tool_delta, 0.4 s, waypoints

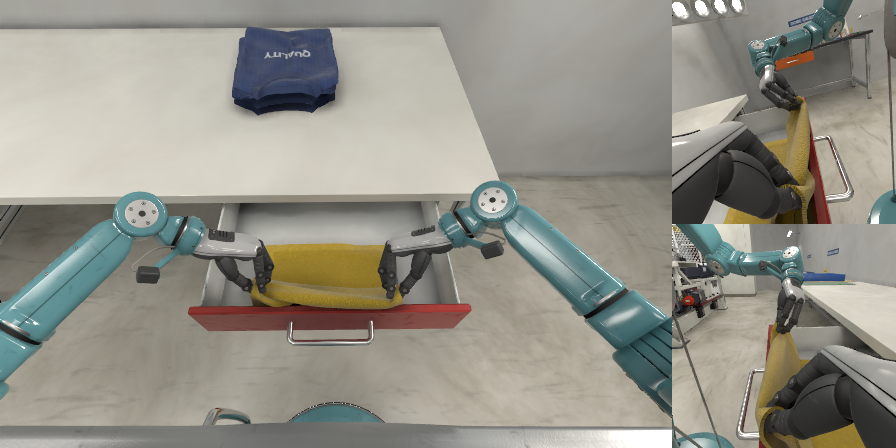R 103 545 222, -26 76 -60, -93 -2 38, 0, tips 16 36 126, 22 50 126, 5 49 126. L -139 544 229, 27 89 -37, -92 12 -37, 0, tips 14 -37 125, 18 -50 125, 4 -50 126. Base. Head 0 56. Camera 1353, 0 83 56, 100 0 0

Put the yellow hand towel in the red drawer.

R491503501500500500501t501524492i498490496m500493496 L493499503500499500501t503479493i501513495m501507496 B500500500 E500499
